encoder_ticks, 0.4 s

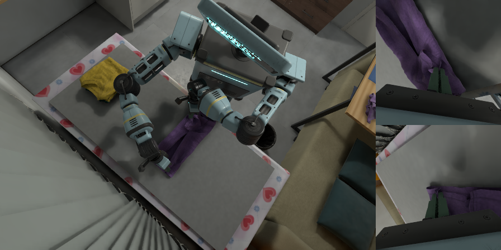R joints 84 35 -71 85 86 -62 61, 578 -111 39, 19 53 -83, -27 -78 -56, 3. L joints 114 -14 -102 111 80 -92 59, 272 -93 66, 32 13 -94, -87 -36 -34, 3. Torso joints 473. Base. Camera 676 -140 1086, -32 5 -95, -32 93 16
3001,2452,1240,3015,3026,1343,2747,3,3343,1883,883,3314,2958,1005,2714,3,473,0,0,2048

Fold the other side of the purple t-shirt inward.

3000,2452,1241,3014,3026,1344,2746,0,3346,1874,884,3350,2941,1012,2692,0,473,0,0,2048
